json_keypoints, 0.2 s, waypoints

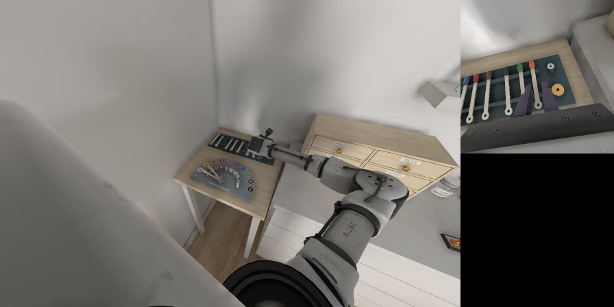R 831 249 858, 69 12 -71, 18 -98 0, 19. Camera 237 47 1418, 59 41 -70, 57 -82 0
{"arm": {"points": [747.2, 234.2, 943.5, 827.1, 268.1, 858.3, 833.9, 229.7, 858.4]}}

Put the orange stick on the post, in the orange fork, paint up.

{"arm": {"points": [753.2, 239.4, 934.5, 833.0, 273.4, 849.3, 840.0, 235.1, 849.4]}}
